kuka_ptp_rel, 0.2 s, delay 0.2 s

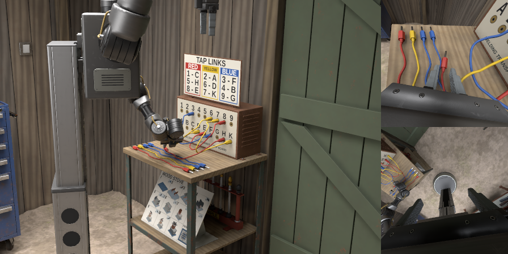R joints 161 9 -124 113 -40 57 -161, 378 -77 1444, 0 0 -100, 0 -100 0, 110. L joints 18 44 -79 84 68 -104 -89, 336 527 845, -5 77 -64, 100 9 3, 26. Torso joints 930. Base. Camera 1 -1576 1510, 20 94 -26, 98 -21 2

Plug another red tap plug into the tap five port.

R: PTP_REL {A1 0.03, A2 -0.01, A3 0.06, A4 0.03, A5 0.01, A6 0.01, A7 0.07}
L: PTP_REL {A1 -4.02, A2 -2.43, A3 8.57, A4 -4.06, A5 -0.34, A6 5.57, A7 -4.22}
